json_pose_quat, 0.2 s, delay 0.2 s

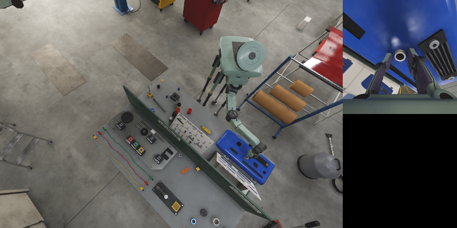R 922 119 102, 18 3 -98, -17 99 0, 40. Base. Camera 1151 -682 1581, -39 3 -92, -5 100 5
{"arm": {"position": [0.922, 0.119, 0.102], "rotation": [0.093, -0.085, 0.992, 0.008], "gripper": 0.040}, "base": [0.000, 0.000, 0.000]}

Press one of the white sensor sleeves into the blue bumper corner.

{"arm": {"position": [0.924, 0.120, 0.109], "rotation": [0.009, -0.086, 0.996, 0.001]}}
